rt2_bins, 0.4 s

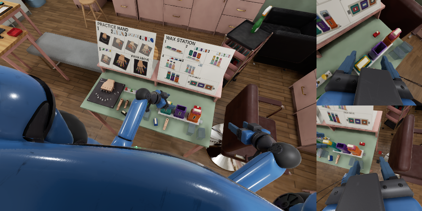R 395 -271 301, 62 25 -74, 38 -93 0, 60. L 489 74 179, 44 -54 -72, -77 -63 0, 76. Base. Camera 90 20 902, 43 14 -89, 31 -95 0

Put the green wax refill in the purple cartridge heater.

0 128 128 128 128 128 128 94 124 212 121 130 130 212 49 128 128 128
